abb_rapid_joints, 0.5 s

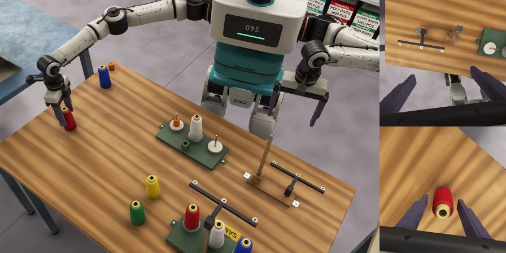R joints 81 61 -93 38 -84 80 -124, 478 -639 72, 0 0 -100, -98 -19 0, 68. L joints 111 49 -89 113 109 -100 66, 392 202 286, 0 0 -100, 0 -100 0, 128. Torso joints 344. Base. Camera 1241 91 1144, -62 -17 -76, -30 95 3
T_ROB_R: MoveAbsJ [81.1,61.3,-93.0,38.2,-84.0,79.8,-124.3], vmax, fine, tool0;
T_ROB_R: g_MoveTo 68.5;
T_ROB_L: MoveAbsJ [110.9,49.2,-89.1,113.1,109.4,-99.8,65.8], vmax, fine, tool0;
T_ROB_L: g_MoveTo 128.0;
Set_torso [344.0];
Set_base [0.0,0.0,0.0];

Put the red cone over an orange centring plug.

T_ROB_R: g_MoveTo 28.5;
